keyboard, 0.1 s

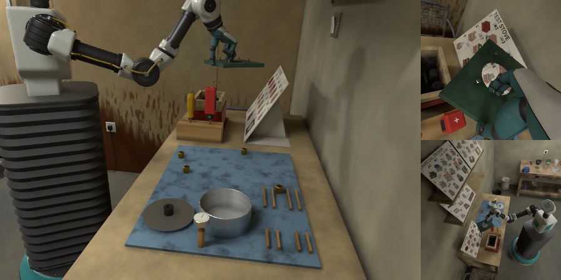R 45 178 1164, -7 100 0, 82 6 57, 47, tips 15 14 124, 23 79 125, 7 74 125, -10 43 56, -22 42 51. Base. Camera 505, 1 40 92, 100 -3 0

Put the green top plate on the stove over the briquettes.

> a3 f5 w10 i1 q4 x15
